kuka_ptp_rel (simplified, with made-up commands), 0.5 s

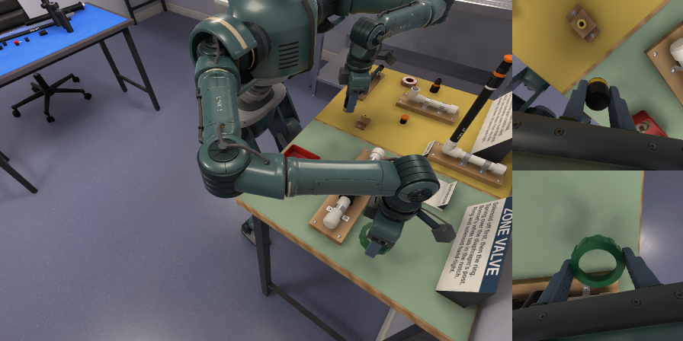R joints 86 47 -90 86 -93 87 -149, 524 -269 67, 1 0 -100, 15 -99 0, 68. L joints 89 25 -86 131 92 -94 142, 277 50 112, 0 0 -100, 59 -80 0, 29. Torso joints 380. Base. Camera 522 -623 638, -44 45 -77, 76 65 -6

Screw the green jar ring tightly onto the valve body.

R: PTP_REL {A1 5.89, A2 -1.05, A3 2.61, A4 13.77, A5 5.31, A6 6.87, A7 9.07}
R: GRIP(57.6)
L: PTP_REL {A1 -0.57, A2 -0.04, A3 -0.12, A4 -0.03, A5 -0.61, A6 -0.08, A7 -0.02}
L: GRIP(0.0)
SET_torso({t1 2.7})
